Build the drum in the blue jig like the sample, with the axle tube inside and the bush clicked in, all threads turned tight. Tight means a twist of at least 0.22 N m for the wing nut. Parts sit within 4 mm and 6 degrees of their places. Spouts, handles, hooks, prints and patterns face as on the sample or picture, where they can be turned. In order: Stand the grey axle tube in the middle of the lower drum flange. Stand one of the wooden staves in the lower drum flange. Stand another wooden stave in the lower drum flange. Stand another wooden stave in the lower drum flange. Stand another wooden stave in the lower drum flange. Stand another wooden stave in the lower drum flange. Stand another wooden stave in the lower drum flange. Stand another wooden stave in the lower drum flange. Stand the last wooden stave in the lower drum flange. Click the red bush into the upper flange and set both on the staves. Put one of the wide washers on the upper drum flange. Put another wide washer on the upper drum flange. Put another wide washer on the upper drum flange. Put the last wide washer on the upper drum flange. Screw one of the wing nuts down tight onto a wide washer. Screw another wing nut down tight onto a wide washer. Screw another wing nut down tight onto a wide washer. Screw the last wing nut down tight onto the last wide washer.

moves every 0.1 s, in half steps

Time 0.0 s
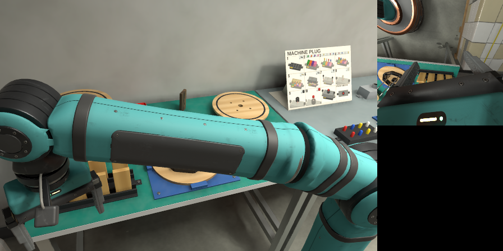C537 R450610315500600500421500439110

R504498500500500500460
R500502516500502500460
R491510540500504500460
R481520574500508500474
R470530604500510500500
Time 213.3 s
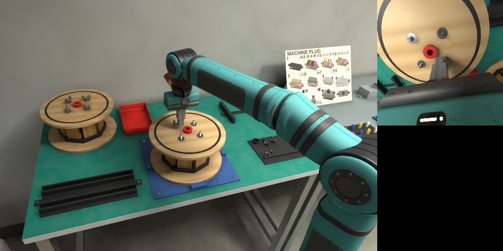C537 R499642439500600500407500463000

R498480504
R490484508500500500518
R478492512
R470498514
R476504510
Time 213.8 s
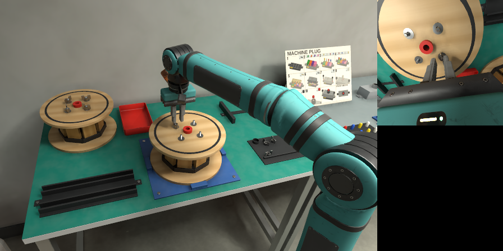C537 R495640441500600500407500463018

R486508504
R498512500
R500512498
hold
R500504498
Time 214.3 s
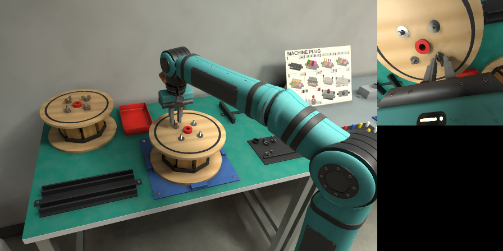C537 R494643442500600500407500463018

hold
R502498498
hold
hold
R502498498500500502482
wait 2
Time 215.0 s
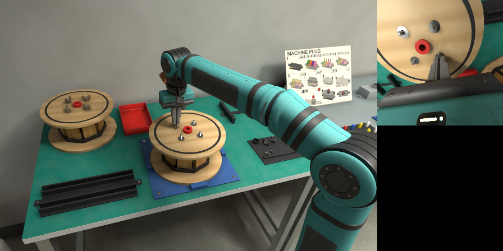C537 R494643442500600500407500463004

hold
hold
hold
R500498498500536500500
R500498498500574500500
R500498498500606500500
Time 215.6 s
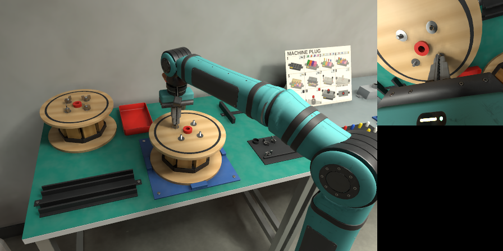C537 R494643442500600500403500477003

R500498498500616500500
R502498498500618500500
R502498498500618500500
R502498498500618500500
R502498498500618498500
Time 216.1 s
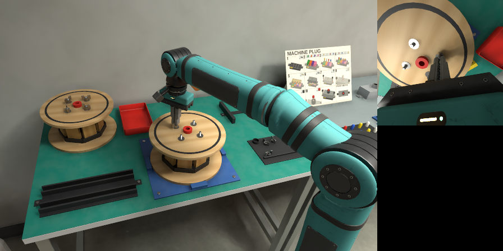C537 R494643442499600500417499556003

R502498498498618498500
R502498498498612500500
R502498498498582500500
R502498498500548500500
hold
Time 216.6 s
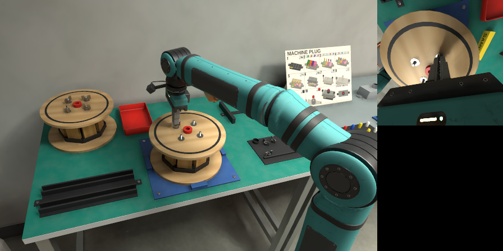C537 R494643442500600500469500595003

hold
hold
hold
R502498498500520500500
R502498498500534500500
R502498498500534500500
